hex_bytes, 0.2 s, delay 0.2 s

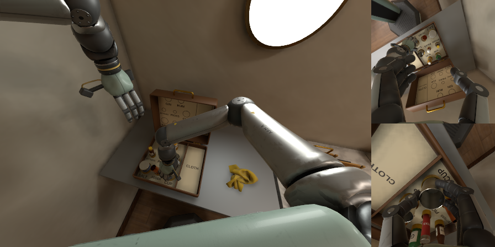R -84 692 254, -3 100 -1, -77 -3 -64, 43, tips 0 -33 144, 23 13 146, 0 28 147, -23 19 147. L -209 307 345, 1 100 0, -69 0 72, 73, tips 0 46 145, 23 -44 146, 0 -45 147, -23 -44 146. Base. Head -8 48. Camera 764, 0 75 67, 100 0 0

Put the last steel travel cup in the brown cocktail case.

80180083C800800800C5C8008008008008008008008008008008008008008008008008008006C2800800800800800800800800800800800800800800800800800
